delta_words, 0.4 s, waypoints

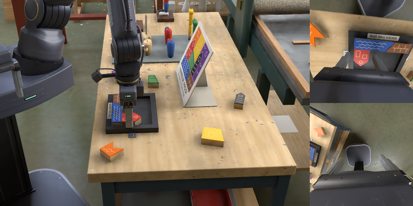R -375 516 804, 0 100 0, -79 0 -61, 110. L -79 708 1013, 0 100 0, -6 0 100, 70. Base. Camera 743, 0 55 84, 100 0 0

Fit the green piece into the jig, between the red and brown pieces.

R right 0 tipaway 0 L up 6 tipaway 0 open 9 B500500500
